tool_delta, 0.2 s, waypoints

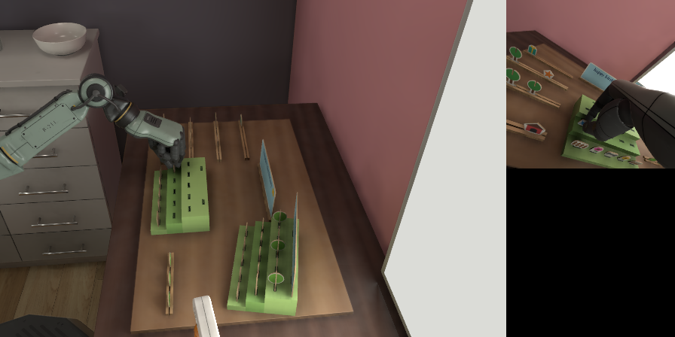R -184 726 919, 13 99 2, 99 -13 -8, 0, tips 20 47 148, 23 65 150, 8 54 76, -14 52 67. Base. Camera 797, 2 63 78, 100 -3 0

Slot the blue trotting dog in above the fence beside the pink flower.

R499499500t500499500i500501500m500500500r500500500 B500500500
